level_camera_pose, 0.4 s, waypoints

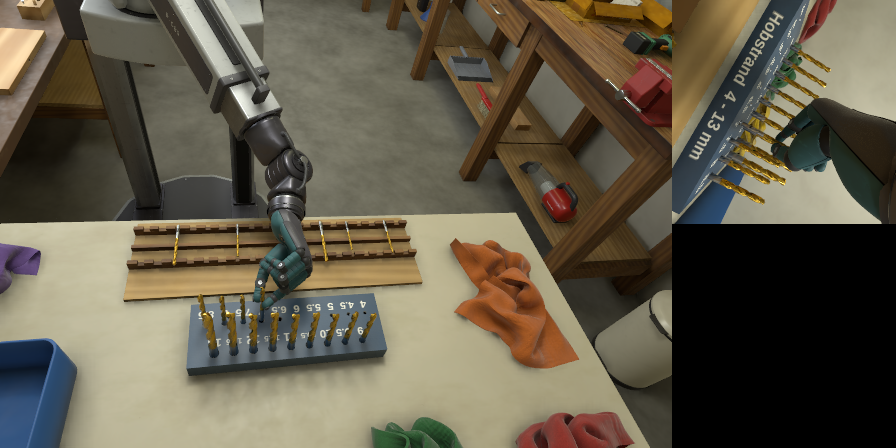R -32 564 323, -57 21 -79, 81 -1 -58, 0, tips 21 44 122, 21 61 122, 6 29 74, -9 26 81, -17 28 71. Base. Camera 1468, 11 75 65, 99 -15 0
R492641331443521421581499442000t500500500i500500500m500500500r500500500l500500500 B500500500

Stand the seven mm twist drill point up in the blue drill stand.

R492643331442521421581499441000t501508497i500495499
